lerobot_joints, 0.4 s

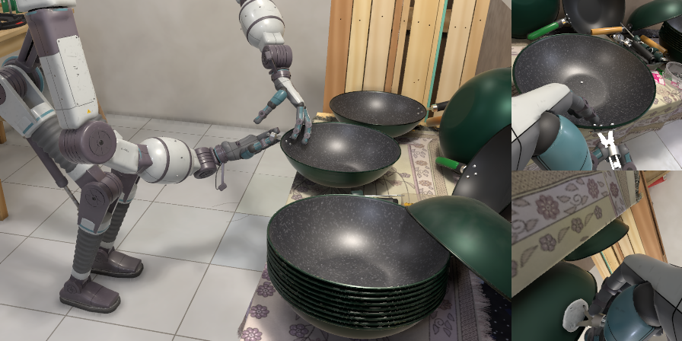R joints 42 12 -68 74 -121 -61 24, 619 97 633, 78 -30 55, 37 93 -3, 17, tips 21 39 153, 30 75 154, 6 77 154. L joints 97 56 -105 104 72 -20 59, 630 127 658, -30 -58 -76, -95 17 25, 119, tips 20 14 152, 32 -118 155, 5 -151 151. Torso joints 394. Base. Camera 923 -1478 1347, -20 87 -46, 97 23 2
{"right_j1.pos": 42.5, "right_j2.pos": 12.4, "right_j3.pos": -68.3, "right_j4.pos": 73.7, "right_j5.pos": -120.5, "right_j6.pos": -61.4, "right_j7.pos": 23.8, "right_grip.pos": 14, "right_thumb_x.pos": 21.4, "right_thumb_y.pos": 38.6, "right_thumb_z.pos": 152.9, "right_index_x.pos": 29.7, "right_index_y.pos": 74.8, "right_index_z.pos": 154.4, "right_middle_x.pos": 6.0, "right_middle_y.pos": 77.2, "right_middle_z.pos": 154.1, "left_j1.pos": 96.8, "left_j2.pos": 56.2, "left_j3.pos": -104.9, "left_j4.pos": 104.4, "left_j5.pos": 72.2, "left_j6.pos": -20.0, "left_j7.pos": 58.9, "left_grip.pos": 100, "left_thumb_x.pos": 20.1, "left_thumb_y.pos": 13.8, "left_thumb_z.pos": 151.7, "left_index_x.pos": 32.4, "left_index_y.pos": -118.5, "left_index_z.pos": 155.2, "left_middle_x.pos": 5.4, "left_middle_y.pos": -151.4, "left_middle_z.pos": 150.8, "t1.pos": 393.9, "forward.pos": 0.0, "left.pos": 0.0, "turn_left.pos": 0.0}

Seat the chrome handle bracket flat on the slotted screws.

{"right_j1.pos": 42.6, "right_j2.pos": 12.7, "right_j3.pos": -68.5, "right_j4.pos": 74.0, "right_j5.pos": -120.6, "right_j6.pos": -61.1, "right_j7.pos": 24.2, "right_grip.pos": 2, "right_thumb_x.pos": 22.1, "right_thumb_y.pos": 54.2, "right_thumb_z.pos": 148.6, "right_index_x.pos": 28.8, "right_index_y.pos": 67.8, "right_index_z.pos": 151.8, "right_middle_x.pos": 7.0, "right_middle_y.pos": 69.0, "right_middle_z.pos": 150.4, "left_j1.pos": 96.9, "left_j2.pos": 56.1, "left_j3.pos": -104.9, "left_j4.pos": 104.5, "left_j5.pos": 72.2, "left_j6.pos": -20.2, "left_j7.pos": 59.1, "left_grip.pos": 100, "left_thumb_x.pos": 19.6, "left_thumb_y.pos": 13.7, "left_thumb_z.pos": 151.3, "left_index_x.pos": 28.9, "left_index_y.pos": -115.1, "left_index_z.pos": 155.1, "left_middle_x.pos": 5.4, "left_middle_y.pos": -151.1, "left_middle_z.pos": 150.2, "t1.pos": 393.9, "forward.pos": -0.1, "left.pos": 0.0, "turn_left.pos": 0.0}
